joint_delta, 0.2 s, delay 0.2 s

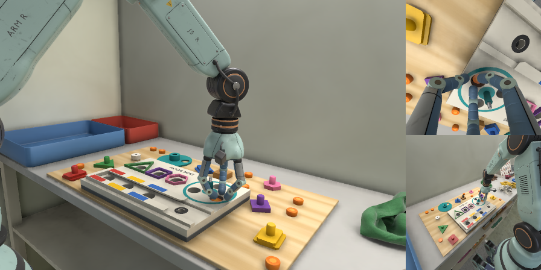R joints 28 19 109 8 43 -123, 388 -210 837, 0 0 -100, -1 100 0, 18, tips 0 -17 146, 15 8 145, -14 8 145. Torso joints 164. Base. Camera -139 -562 1130, 76 60 -24, 62 -78 3

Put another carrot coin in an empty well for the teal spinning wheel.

R502495494500511495497t500501500i499499500m502499500 B500500500
